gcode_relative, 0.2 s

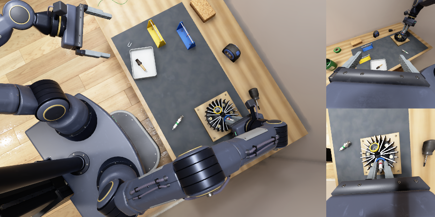R 535 -230 84, -7 40 -91, 98 -16 -14, 19. L 336 216 319, 68 -49 -54, -63 -77 -9, 110. Base. Camera 274 -144 990, 9 12 -99, 79 -61 0

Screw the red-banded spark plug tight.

T1 G91 G1 X0.0 Y0.0 Z0.0 A-0.3 B-10.3 C23.7 S19.1
